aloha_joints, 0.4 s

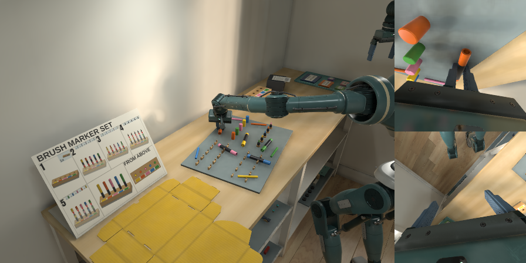R joints 114 30 -68 105 -59 115 -94, 337 -102 377, 0 0 -100, 0 100 0, 110. L joints 76 74 -96 52 122 -58 -59, 485 616 28, 39 -19 -90, 43 90 -1, 16. Torso joints 354. Base. Camera -709 1068 795, 82 -22 -53, -27 -96 0
[1.334, 1.296, -1.679, 0.905, 2.129, -1.005, -1.021, 0.14, 1.984, 0.523, -1.182, 1.825, -1.023, 2.010, -1.640, 1.00, 0.354, 0.000, 0.000, 0.000]

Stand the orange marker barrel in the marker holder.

[1.408, 1.334, -1.653, 0.953, 2.053, -1.076, -0.962, 0.00, 1.984, 0.523, -1.182, 1.825, -1.023, 2.010, -1.640, 1.00, 0.354, 0.000, 0.000, 0.000]
